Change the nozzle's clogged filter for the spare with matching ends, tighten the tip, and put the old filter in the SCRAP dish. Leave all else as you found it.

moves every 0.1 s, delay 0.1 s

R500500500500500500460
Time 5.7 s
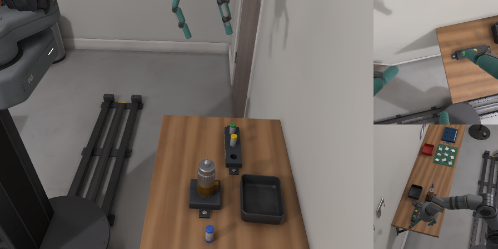C541 R523592455535593488541473413128e441507462

R499501495501501500460
R499503487501503500460
R498506474502506501500
R498509462504508501500
R497511454505510501460
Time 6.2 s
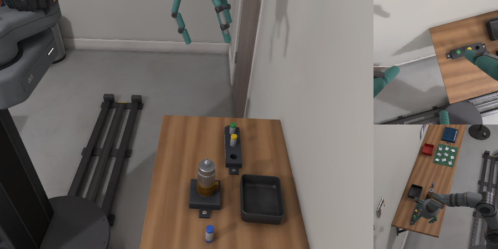C541 R522595444534593489534477409119e442507457

R496512450505511502460
R496512449505512503460
R496513449506513504460
R496512449506513505462
R496512448505513505500
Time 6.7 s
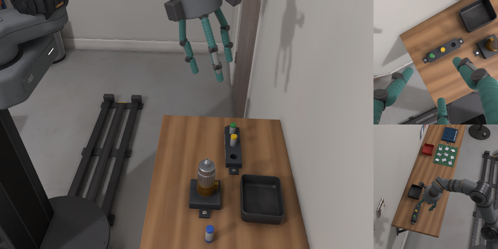C541 R520602416525596492512489401074e450509441

R496512449505514505500
R495512450505514506500
R495512449504514507500
R496513449504515507500
R496512452504515508500
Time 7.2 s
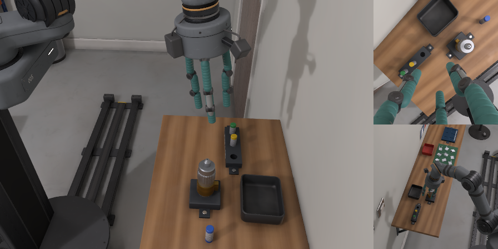C541 R517608388511599496486498401055e462516420

R496511456504514508500
R497509465503512506500
R498506476501508504500
R499502487500504502500
hold
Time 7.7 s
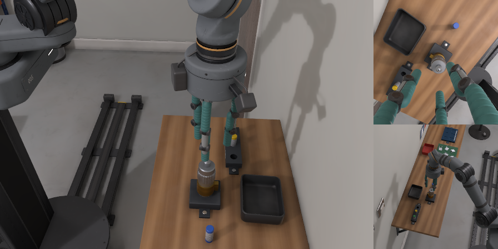C541 R516612371500600500467500406055e470524404

hold
R500501500
R499507499500501500500
R498515498
R498525498500502500500
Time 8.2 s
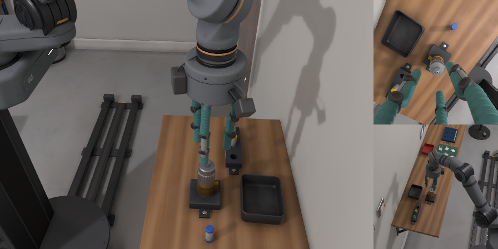C541 R515616370500600500466500406055e470525404

R499531499500502500500
R499528500500502500500
R500522500
R500517500499501500500
R500514500
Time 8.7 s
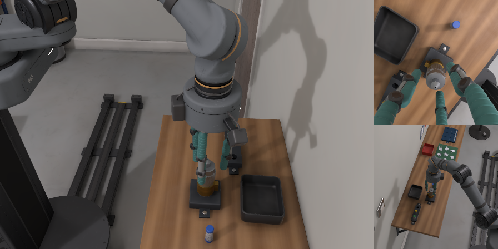C541 R515630370500600500463500407055e473531402

R500508500500501499500
hold
hold
hold
R500501500500500500460
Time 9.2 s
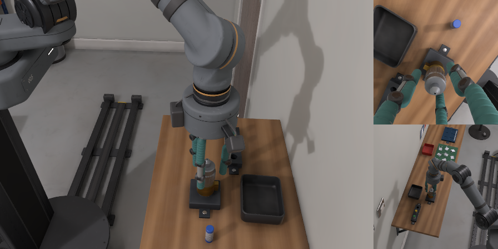C541 R515632370500600500462500407055e473532402

R501502500500498500460
R500501500500489500460
R500500500500477500460
R500500499499462500461
R501500498499451499500
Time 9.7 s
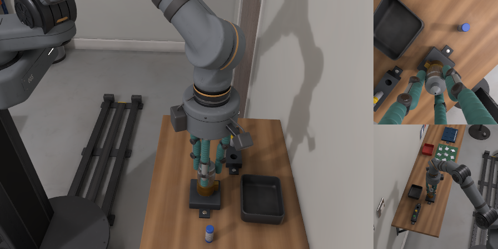C541 R515632370500600500496500400037e473532402

R501500498500446499500
R501500498500444499500
R501500498500444499500
R501500498500445499500
R501500498500445499500
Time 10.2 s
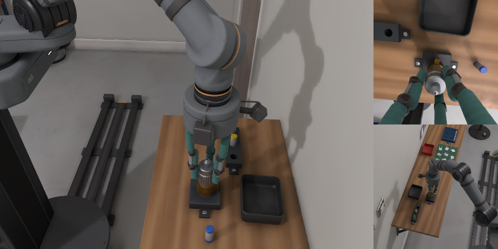C541 R515632370499600500584501445036e474529400

R501500498500445499500
R501500498500445499500
R501500498501445499500
R501500498501445499500
R500500498501445499500
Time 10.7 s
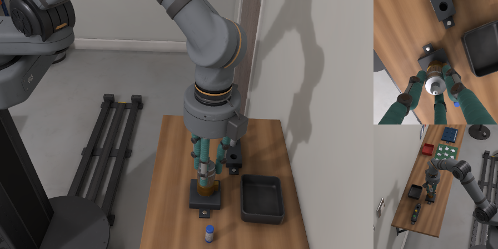C541 R515632370499600500589501545036e474527398

R500500498501445499500
R500500498501445499500
R501500498500445499500
R500500498500445499500
R500499498500445499500
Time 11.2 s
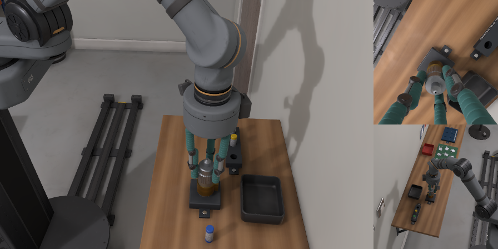C541 R515632370500600500506500600036e474525395

R500499498500445499500
R500499498500445499500
R500498498500445499500
R500498498500445499500
R500498498501446499500
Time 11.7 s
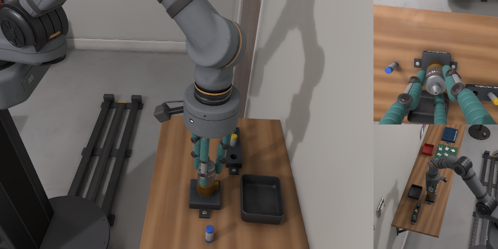C541 R515632371500600499417500555036e473524393

R500498498501446499500e498499497
R500497498501449499500
R500497498500468499500
R500498498500489499500
hold
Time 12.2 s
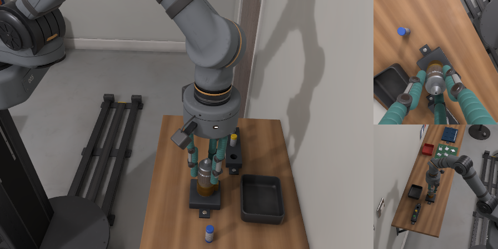C541 R515632371500600500401500489036e473524392

hold
R500500500500500500500
hold
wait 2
R500499499500501500510
R500498498500505500500
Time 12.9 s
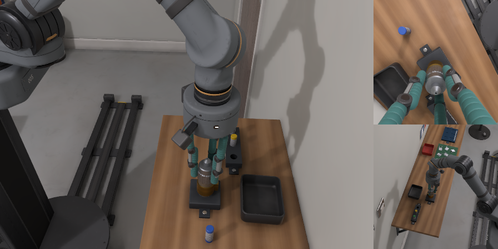C541 R515632371500600500401500488036e473524392

R500498498500524500500
R500499499500543500500
R501500500500550500500
R501501501500552500500
R500501501500552501500
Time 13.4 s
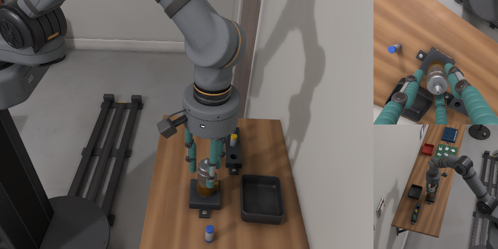C541 R515631370500600500414500550047e473524393

R500500500500552501500
R500500500500552501500
R500501500500552501500
R500501500499552500500
R500500500499552500500
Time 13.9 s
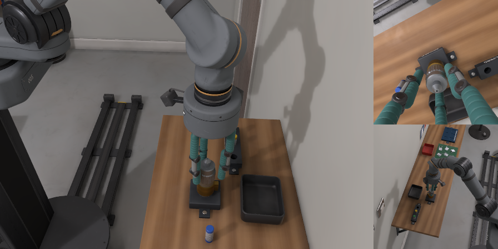C541 R515631370500600500496500600047e473525395

R500500501500552500500
R500500501500552500500
R500500500500552501500
R500500500500552501500
R500501500500551500500
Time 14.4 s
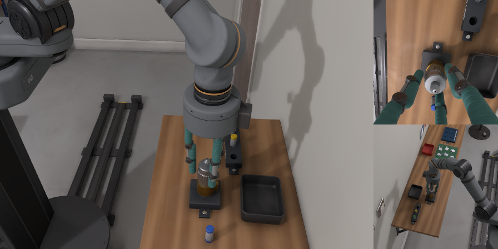C541 R515631370500600500581500558047e474527397

R500501500500552500500
R500500500500552500500
R500500500500552500500
R500500500500552501500
R500500500500552501500
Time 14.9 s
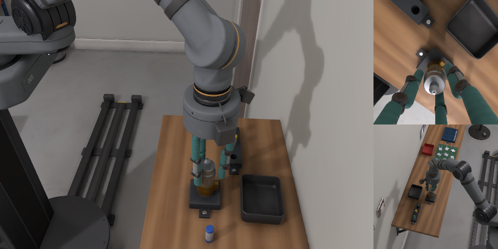C541 R515632370500600500593500463047e474528399

R501501500500552501500e499507507
R500501500500552501500
R500500501499551501500
R500500500499551500500
R500501500500552500500
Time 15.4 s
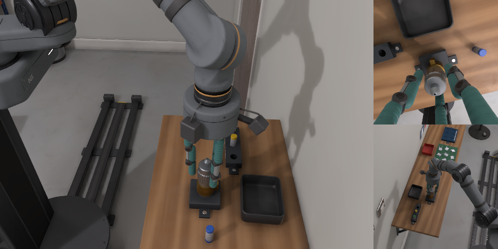C541 R515632370500600500520500402047e473531402

R500501500500549501460
R501500500500531501460
R500500500500511500460
R500500500500502500461
hold
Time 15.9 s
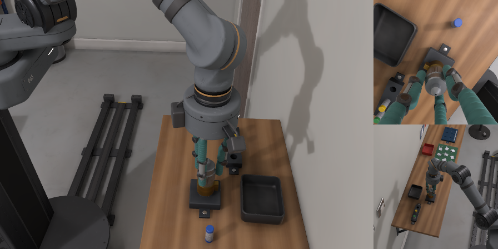C541 R515632370500600500463500407037e473533402

hold
hold
hold
R501500499499477499500
R501500499499455499500
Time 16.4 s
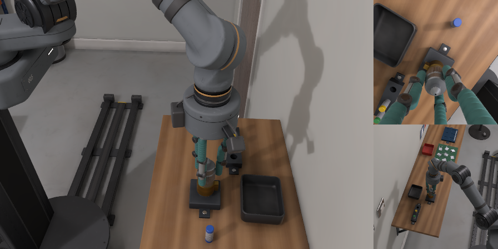C541 R515632370500600500467500406037e473532402

R501500499500448499500
R501500499500447499500
R501500499500447499500
R501500499500447499500
R501500499501448498500
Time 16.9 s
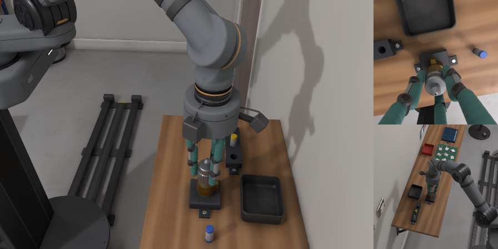C541 R515632370499600500561500421036e474530401

R501500499501448498500
R501499499501448499500
R501499499500447499500
R501499499500447499500
R501499499501448499500
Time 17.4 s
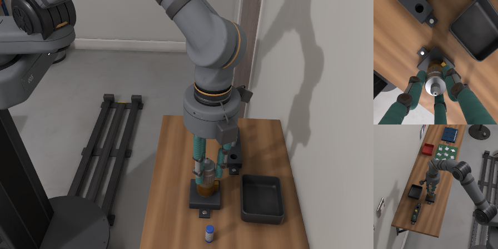C541 R515632370500600500600500508036e474527399

R501499499501448499500
R501499499500447499500
R501499499500447499500
R501500499500448499500
R501500499501448499500
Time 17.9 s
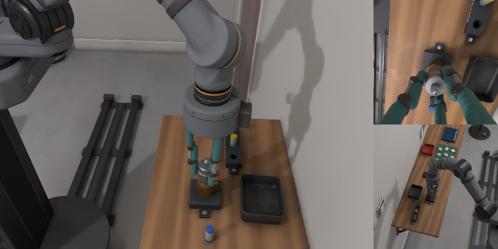C541 R515632370500600500547501588036e474526396

R501499499501448499500
R501499499500448499500
R501499499500447499500
R501499499500447499500
R501498499501448499500
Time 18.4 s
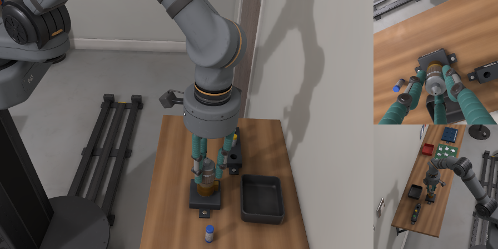C541 R515632371500600500451500587037e473524394

R501498499501448499500
R501498499500447499500
R501498499500447499500
R501497499501451499500
R501497499501470499500
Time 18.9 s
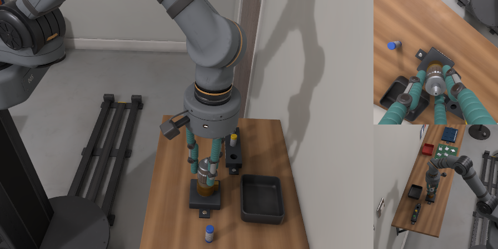C541 R515632371499600500400499506037e473524391

R501497499500490499500
hold
hold
R500500500500500500500
hold
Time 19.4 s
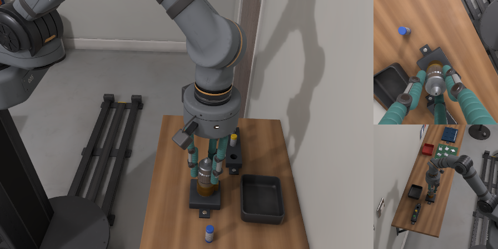C541 R515632371499600500401499488037e473524391

hold
hold
R500499499500501500510
R501498499500506499500
R501498499500524499500
R500499500500543500500
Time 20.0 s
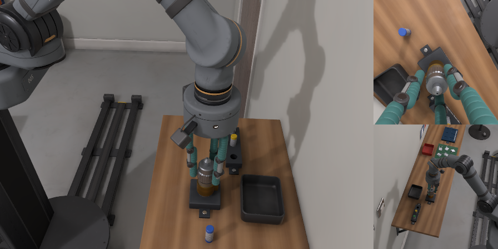C541 R516631370501600500400501504047e472523391

R500500500500551501500
R500501501500552501500
R500501500500552500500
R500500500500551500500
R499500500500552501500
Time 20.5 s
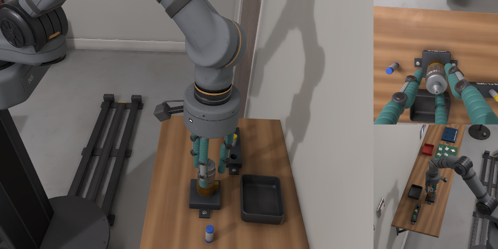C541 R515631370500600500448500585047e473524393

R500500500500552501500
R500500500500552500500
R500500500500552500500
R500500500500552501500
R500501501500552501500
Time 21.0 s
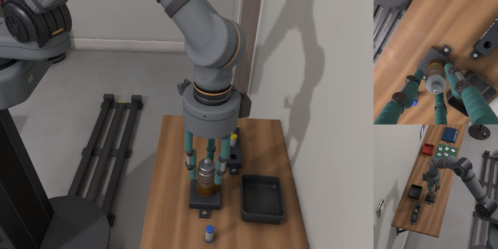C541 R515631370500600500544500590047e474525395

R500501501500552500500
R500500500499552500500
R500500500499552501500
R500500500500552501500
R500500500500552500500
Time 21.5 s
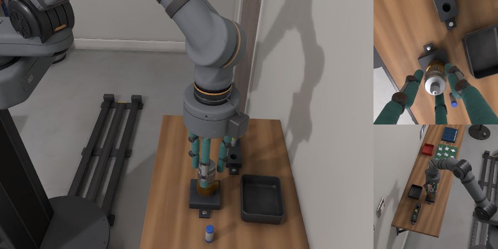C541 R515632370500600500599500512047e474527398

R500500500500552500500
R500500500500551500500
R500500500500551501500
R500501500500552501500
R500501500499552501500
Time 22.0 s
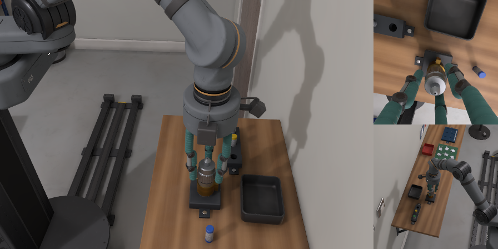C541 R515632370500600500565500424047e474529400

R500500500499552500500
R501500501500552500500
R500500500500552500500
R500500499500548501460
R500500500500530501460e500506504
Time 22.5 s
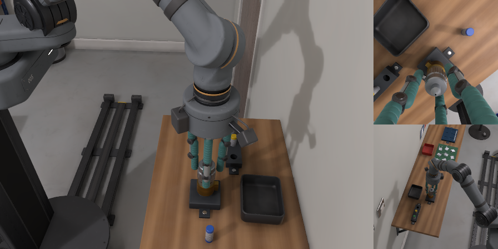C541 R515632370500600500473500404046e473531401

R500500501500512500460
R500500501500503500460
hold
hold
hold
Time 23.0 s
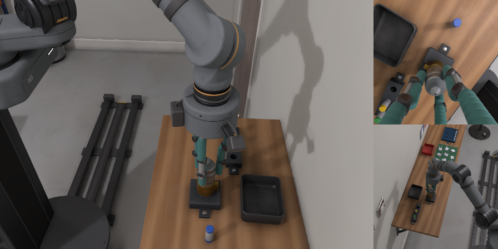C541 R515632370500600500462500407037e473532402

hold
R501500500500477500500
R501500500500455499500
R501500500500448499500
R501500500500448499500
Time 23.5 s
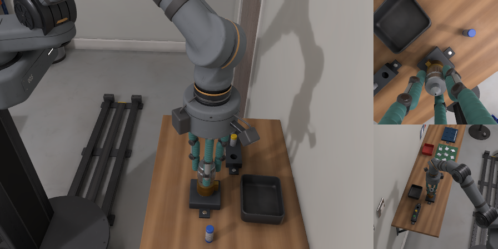C541 R515632370500600500515500401037e474530401

R501500500500448499500
R501500500500447499500
R501500500500447499500
R501500500501448499500
R501500500501448499500
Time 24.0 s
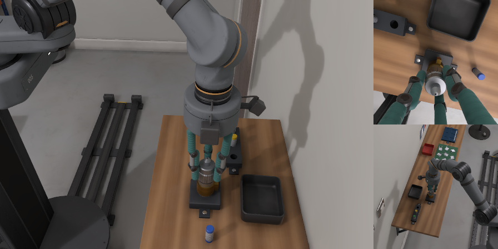C541 R515632370499600499591501459037e474528400

R501500500501448498500
R501500500501448499500
R501500500501447499500
R501500500501447499500
R501500500501448499500
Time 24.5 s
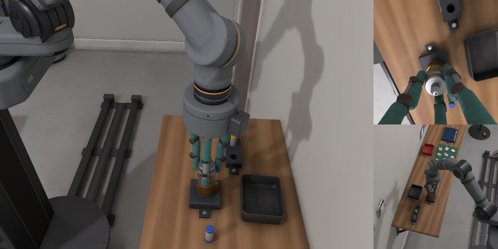C541 R515632370500600499583500555037e474526397

R501500500501448500500
R501500500500448500500
R500500500500448499500
R500500500501448499500
R500500499501448500500
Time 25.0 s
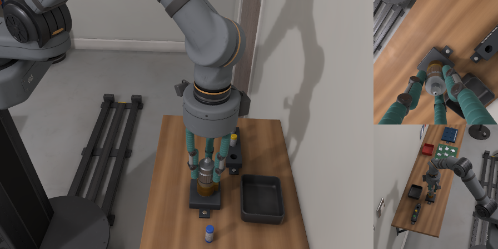C541 R515632371500600500499500600037e473524395

R500500500500447500500
R500499500500447499500
R500499500500448499500
R500499499500448499500
R500498499501448499500
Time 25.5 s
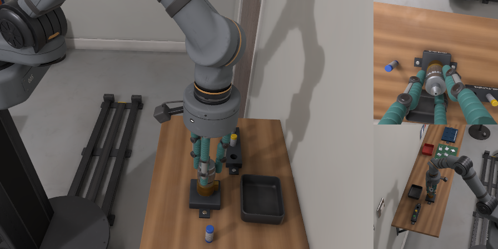C541 R515631371500600500415500553037e473523392

R500498499501448499500
R500498500500451499500
R500498500500470499500
hold
R500498499500498500500
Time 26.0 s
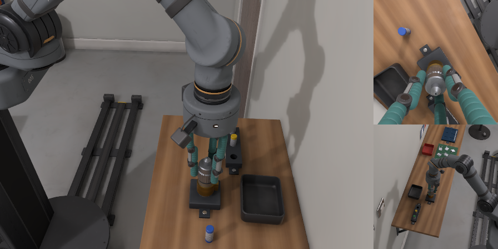C541 R515631371500600500401500489037e472523391

hold
hold
R500500500
hold
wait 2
R500499500500501500510
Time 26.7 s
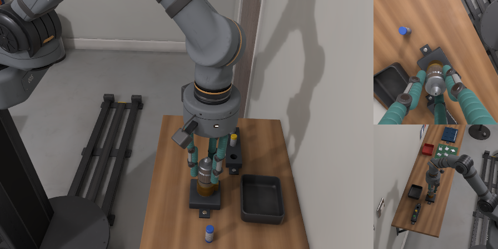C541 R515631371500600500401500488037e472523391

R500498499500506500500
R500498499500524500500
R500500501500542500500
R500501501500551500500
R500501501500552500500
